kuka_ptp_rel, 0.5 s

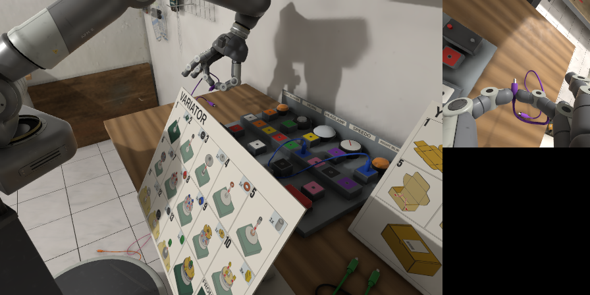R joints 36 56 25 59 -53 123 -150, 596 -202 989, -43 30 -85, 3 95 32, 4, tips 0 -18 158, 30 95 176, 0 9 161, -30 95 176. Torso joints 755. Base. Camera -184 -755 1384, 69 47 -56, 54 -84 -4

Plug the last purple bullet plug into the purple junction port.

PTP_REL {A1 17.81, A2 0.05, A3 7.80, A4 -3.23, A5 12.49, A6 -15.37, A7 -7.15}
GRIP(0.0)
SET_thumb({thumb_x 0.0, thumb_y 2.0, thumb_z -2.0})
SET_middle({middle_x 0.0, middle_y -4.0, middle_z -3.0})
